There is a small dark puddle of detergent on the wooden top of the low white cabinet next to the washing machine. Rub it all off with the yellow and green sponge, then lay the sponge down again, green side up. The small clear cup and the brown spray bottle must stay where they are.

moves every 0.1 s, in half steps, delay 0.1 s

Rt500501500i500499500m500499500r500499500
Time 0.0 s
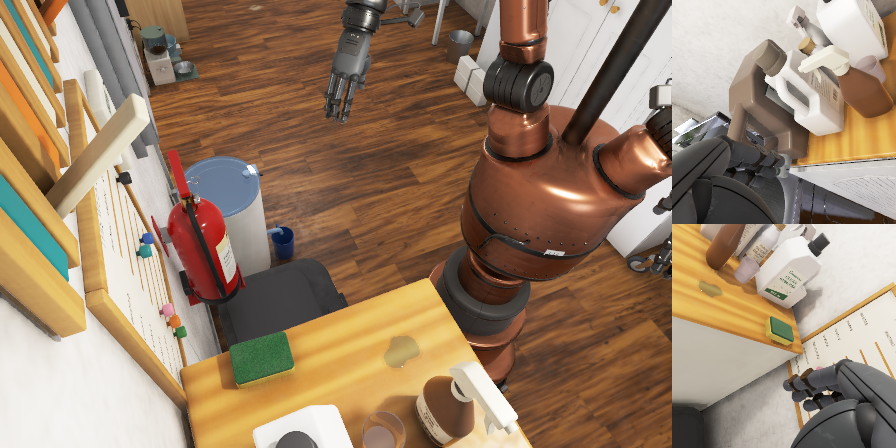C553 R513627416500600500462500408081t513490603i518589604m503590605r489590602e586571477 L606609331500600500538500592081t513510603i518411604m503411605r489410602e679573399

R498504486499498503500t500504501i500498501r500496500
R495512461500496506500t500517504i500491503m500495501
R488522429500490511500t500502501i500498501m500497500
R483530401499486518500
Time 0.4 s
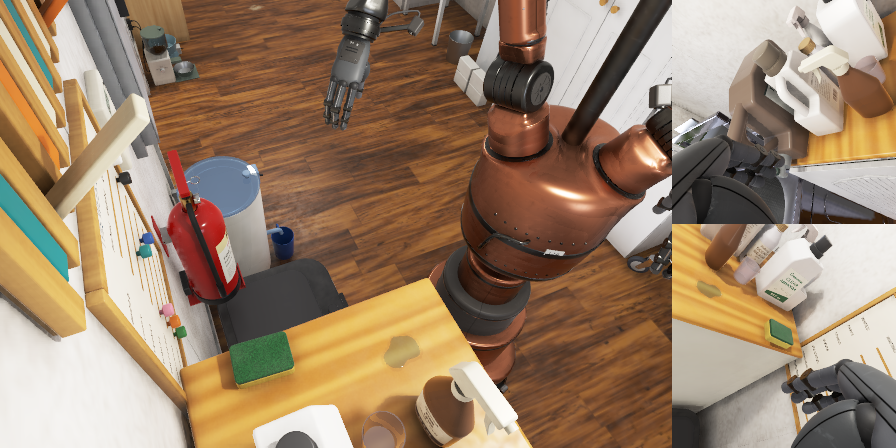C553 R512629408495600500465499406073t512499606i518583606m503586606r490586602e582572473 L606609332500600500538500592081t513510603i518411604m503411605r489410602e679573398

R479534383498482522500
R480536378498478527500
R482538378497476529500
R482536378498474531500
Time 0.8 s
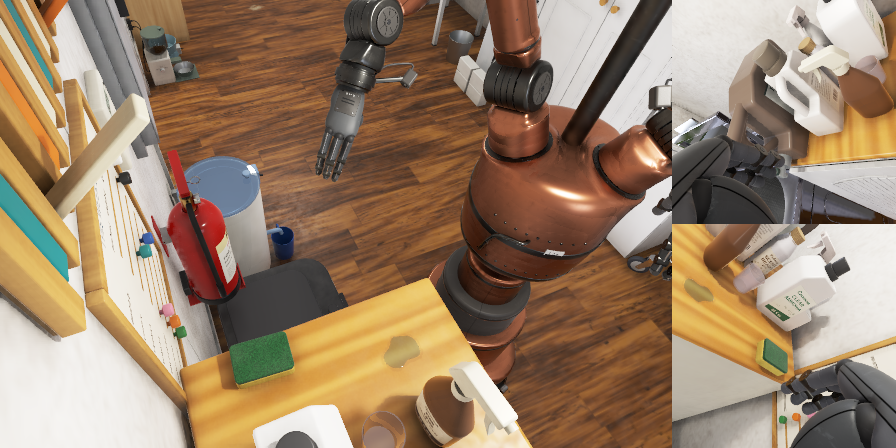C553 R506637382477597497481493402080t512493604i518586605m503586605r489586602e572575461 L606609331500600500538500592081t513510603i518411604m503411605r489410602e679573398

R482536378498474531500
R482538378498474531500
R480540378498474531500
R480540378498476531500
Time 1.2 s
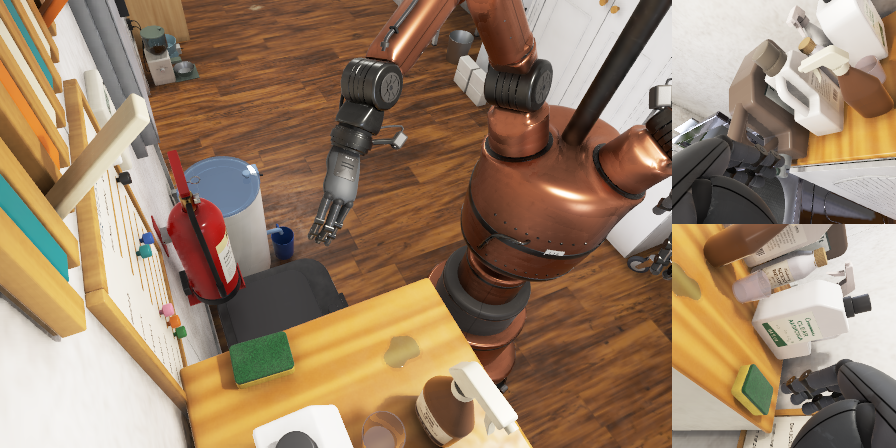C553 R501647352455589489505490401080t513493604i518586605m503586605r489586602e562583444 L606609331500600500538500592081t513510603i518411604m503411605r489410602e679573398

R477542382497478529500
R475544383498478527500
R471548395498482520500
R470552413497488514500
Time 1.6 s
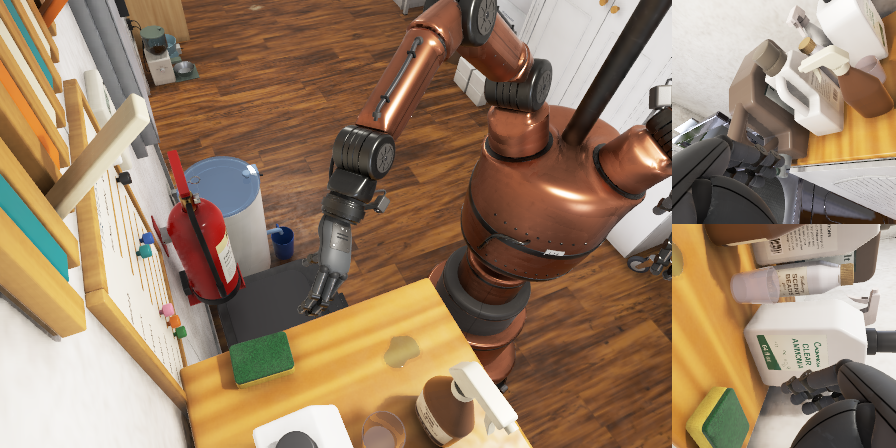C553 R496655330444581482519491402080t513493604i518586605m503586605r489586602e554598425 L606609331500600500538500592081t513510603i518411604m503411605r489410602e679573399

R469550441
R475540467500498504500
R484526487499500503500
hold
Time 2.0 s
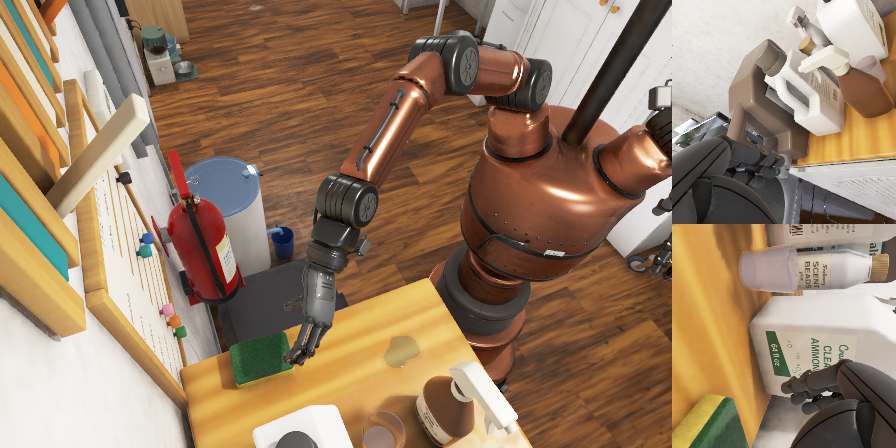C553 R491664321442579480522492403080t513493604i518586605m503586605r489586602e551611417 L606609331500600500538500592081t513510603i518411604m503411605r489410602e679573398

hold
hold
hold
hold
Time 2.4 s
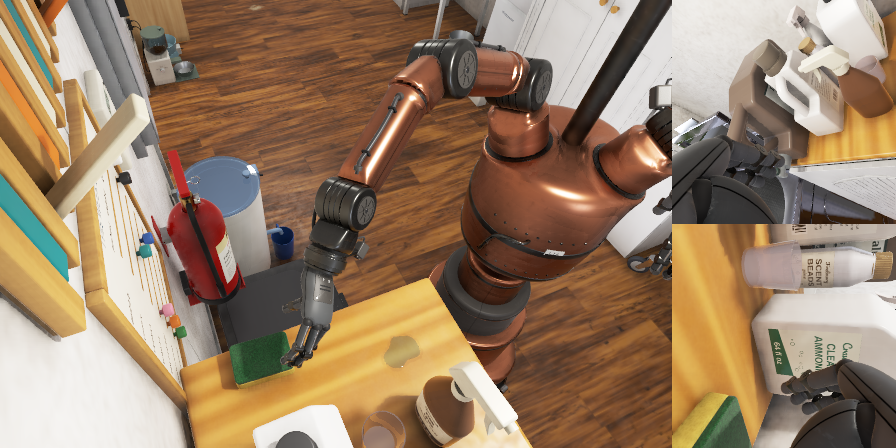C553 R491664321441578480522491403080t513493604i518586605m503586605r489586602e551611417 L606609331500600500538500592081t513510603i518411604m503411605r489410602e679573398

R488518496500502500500
R475538491 L501498502
R464554487501504502500
R462560486
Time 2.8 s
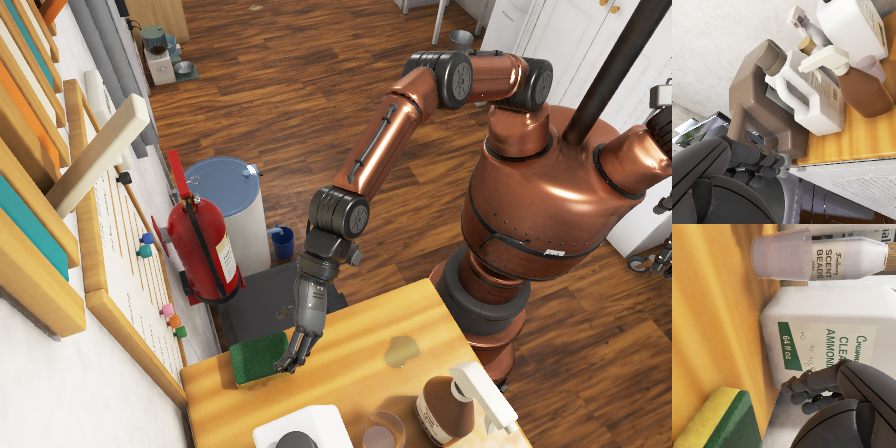C553 R485673319441578481520492402080t513493604i518586605m503586605r489586602e549619413 L606609331500600500538500592081t513510603i518411604m503411605r489410602e679573399

R468552490
R478538494498502501500
R490518498
hold
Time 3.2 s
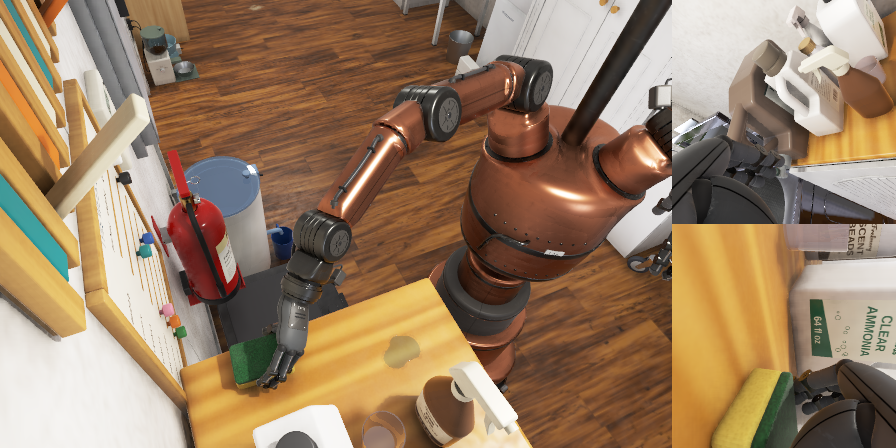C553 R481680318440578481519491402080t512493604i518586605m503586605r489586602e547630410 L606609331500600500538500592081t513510603i518411604m503411605r489410602e679573399

R501498502
hold
hold
hold
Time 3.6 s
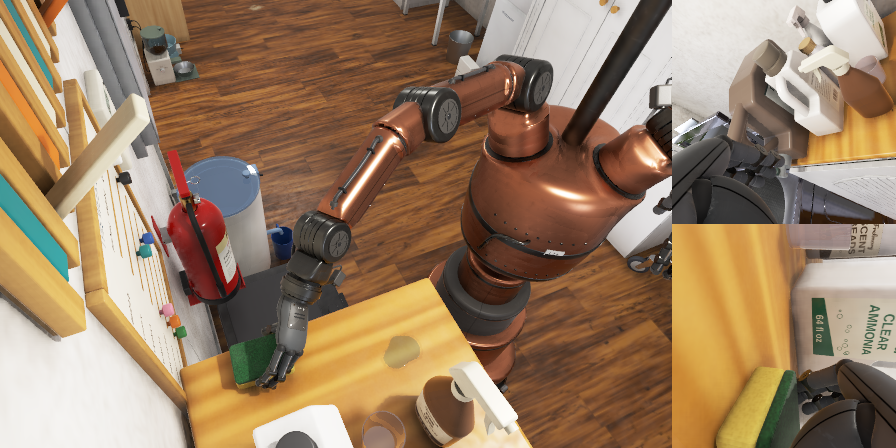C553 R481680318440578481519491402080t512493604i518586605m503586605r489586602e547630410 L606609331500600500538500592081t513510603i518411604m503411605r489410602e679573399

hold
hold
hold
hold
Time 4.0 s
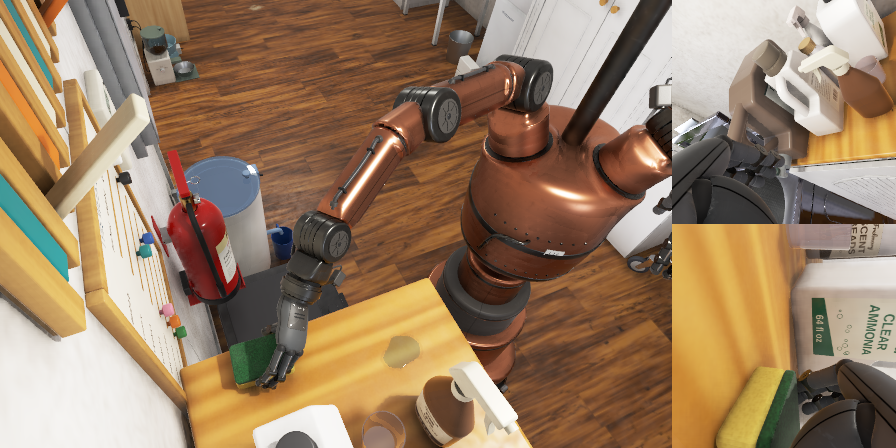C553 R481679318440578481519491402080t512493604i518586605m503586605r489586602e547630410 L606609331500600500538500592081t513510603i518411604m503411605r489410602e679573399

hold
hold
hold
Rt500504500i500498500m500495500r500496500
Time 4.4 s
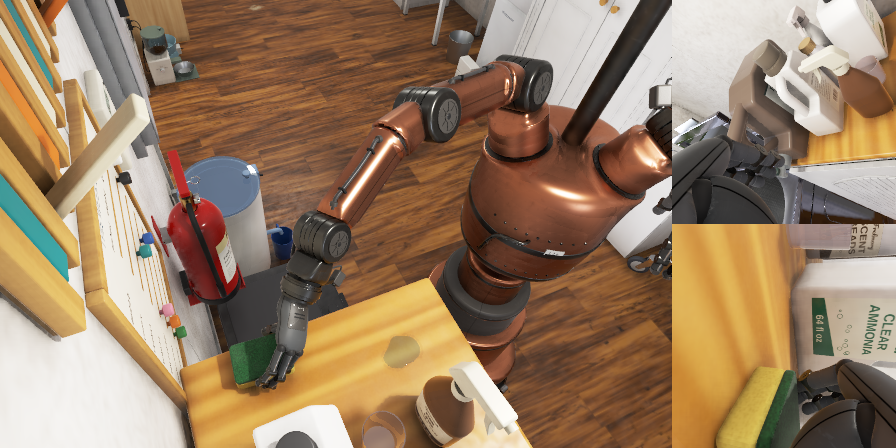C553 R481679318440578481519491402080t512493604i518586605m503586605r489586602e547630410 L606609331500600500538500592081t513510603i518411604m503411605r489410602e679573399

Rt500512500i500490500m500488500r500488500
Rt500512500i500490500m500488500r500488500
Rt500510500i500490500m500488500r500488500
Rt500504500i500491500m500495500r500495500
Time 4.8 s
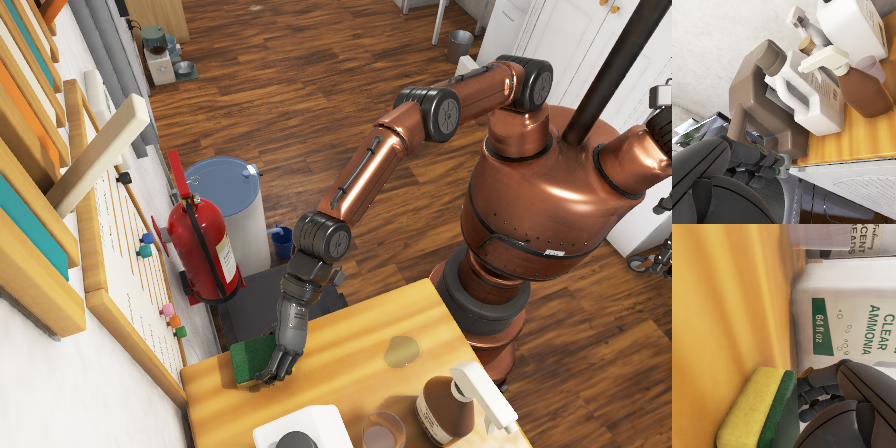C553 R481679318440578481519491402060t513503605i518576606m503575605r490574602e547630410 L606609331500600500538500592081t513510603i518411604m503411605r489410602e679573399

Rt500506500i500496500m500495500r500495500
Ri500497500m500496500
Rt500505500i500497500
Rt500505500
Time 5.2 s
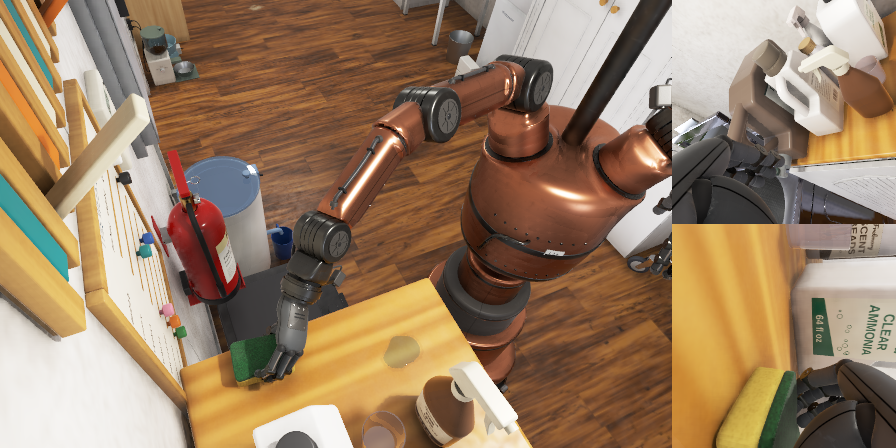C553 R481679318440578481519491402054t513505604i518572606m503571606r489570602e547630410 L606609331500600500538500592081t513510603i518411604m503411605r489410602e679573399

Rt500505500
Rt500502500i500501500m500499500r500496500
Rt500506500i500498499m500498499
R500498500t500510500i500496500m500497499
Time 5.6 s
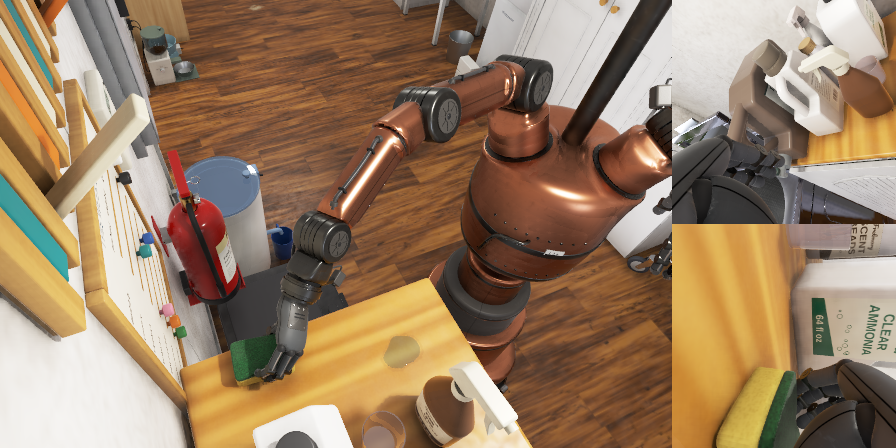C553 R481679318440578481519491402053t513505604i518572605m503571605r489568602e547630410 L606609331500600500538500592081t513510603i518411604m503411605r489410602e679573399

R503480501
R508462503500498500500t500510500i500495500m500496500r500497500
R530452516500486500500r500497500
R557456533500470500500t500508500m500496500r500497500
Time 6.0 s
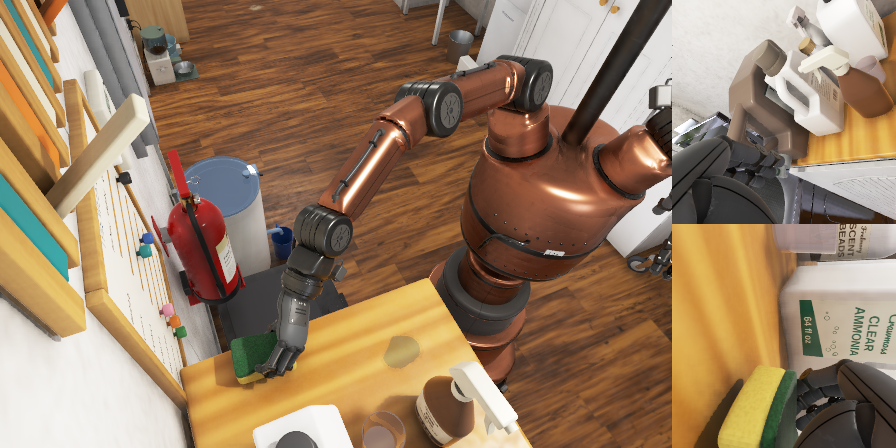C553 R484674319441578479523491403048t513509605i518570605m503569605r489567602e547623413 L606609331500600500538500592081t513510603i518411604m503411605r489410602e679573399

R579472543500454500500t500508499i500495499m500496499r500497500
R593490541500442500500t500508499r500497500
R597496529500434500500m500496500r500496500
R596498516499432498500t499506500i500497500
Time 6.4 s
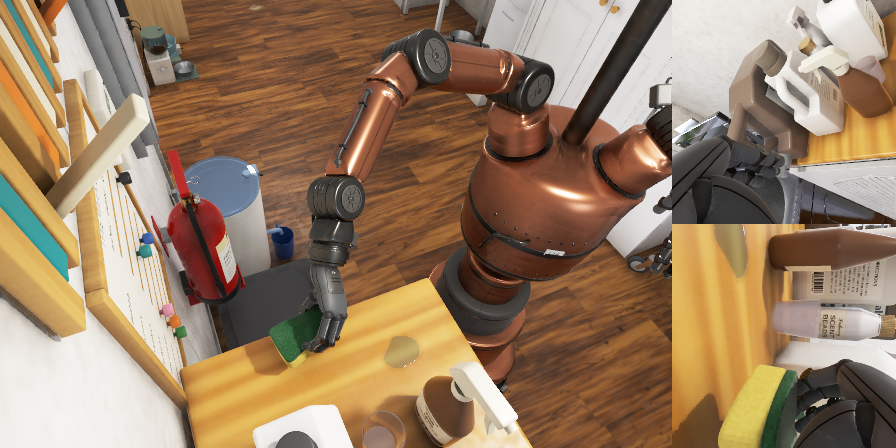C553 R505670327456578455563492423044t514511604i518568605m503567605r489565603e540616431 L606609332500600500538500592081t513510603i518411604m503411605r489410602e679573399

R596500506499432498500t499504500
R597502503499432498500t499503500r500497499
R598500500500436500500i500498501
R596504501500444500500t499503499i500498500
